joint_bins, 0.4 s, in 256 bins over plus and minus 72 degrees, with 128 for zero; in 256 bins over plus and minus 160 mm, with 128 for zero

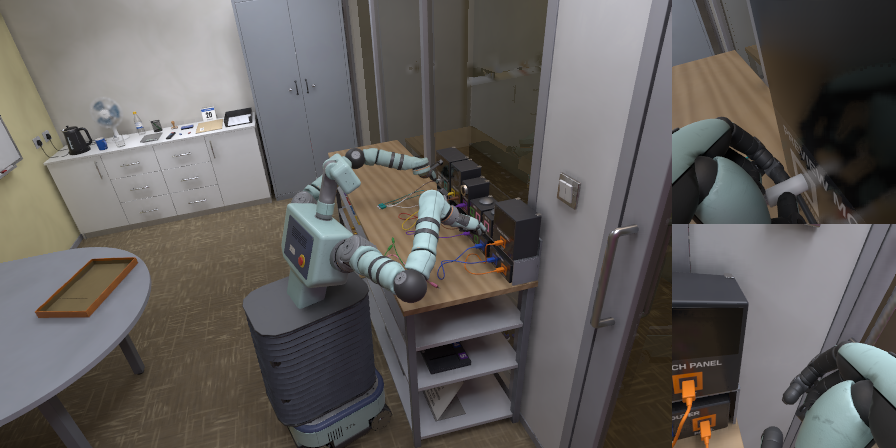R joints 151 122 -96 131 -140 112 -110, 471 -401 243, 46 24 -85, 47 -88 1, 13, tips 14 21 90, 14 57 91, 5 37 62. L joints 136 39 -124 63 -116 73 -62, 786 169 132, 53 -19 -82, -33 -94 0, 0, tips 13 -30 89, 15 -48 92, 6 -38 53. Torso joints 96. Base. Camera -391 -1302 1013, 34 80 -49, 88 -46 -13

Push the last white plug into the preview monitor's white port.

128 129 129 129 128 129 127 41 128 128 128 128 128 128 128 128 128 134 134 127 139 126 130 131 14 126 137 132 126 118 133 128 128 128 128 128 128 128
